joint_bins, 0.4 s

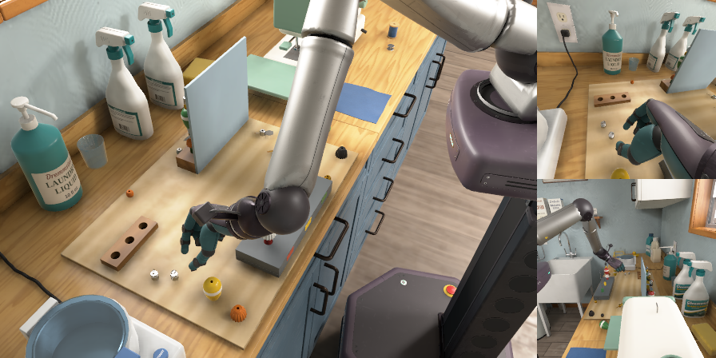R joints -17 67 39 89 72 -64 -8, 573 332 946, 37 32 -87, 66 -75 0, 12, tips 15 27 124, 15 66 125, 7 43 73, -10 40 66, -22 39 60. Torso joints 815. Base. Camera 338 780 1608, 15 -70 -70, -98 -22 0

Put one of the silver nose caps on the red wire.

127 130 127 126 127 129 128 32 128 128 128 128 128 128 128 128 128 128 128 128 128 128 128 128 128 128 128
